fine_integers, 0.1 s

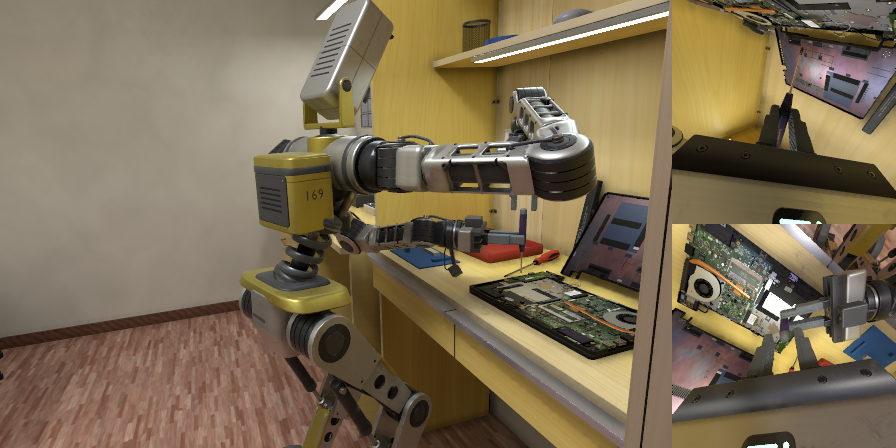R 294 -343 215, 0 0 -100, -46 89 0, 28. L 292 -335 139, 46 -89 0, 89 46 0, 15. Base. Camera -572 -837 399, 58 78 -22, 80 -60 -5
29425,-34306,21463,-7367,30522,6,2842,29224,-33532,13870,8533,13958,-8529,1473,0,0,0

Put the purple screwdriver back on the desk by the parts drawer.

29308,-34800,22663,-7368,30541,-11,2842,29218,-33549,13893,8530,13965,-8528,1,-2,-1,0
